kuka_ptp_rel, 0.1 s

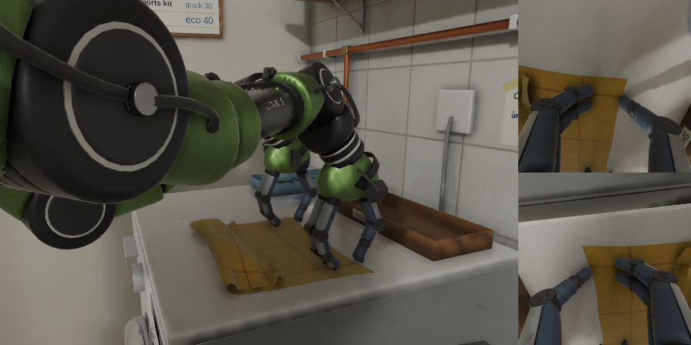R joints -40 59 36 -27 -66 -135, 669 225 17, -2 0 -100, -100 1 2, 32, tips 0 -26 146, 12 23 146, -12 22 147. L joints 21 33 85 14 -81 161, 668 422 17, -2 0 -100, 100 -1 -2, 33, tips 0 27 145, 12 -24 146, -12 -24 146. Torso joints 522. Base. Camera 363 -229 257, 35 91 -21, 93 -36 -1

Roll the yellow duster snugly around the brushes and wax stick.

R: GRIP(22.6)
R: SET_thumb({thumb_x 0.0, thumb_y 1.9, thumb_z 0.0})
R: SET_index({index_x 0.0, index_y -1.7, index_z 0.0})
R: SET_middle({middle_x 0.0, middle_y -1.6, middle_z 0.0})
L: GRIP(26.2)
L: SET_thumb({thumb_x 0.0, thumb_y -1.2, thumb_z 0.0})
L: SET_index({index_x 0.0, index_y 2.2, index_z 0.0})
L: SET_middle({middle_x 0.0, middle_y 1.3, middle_z 0.0})
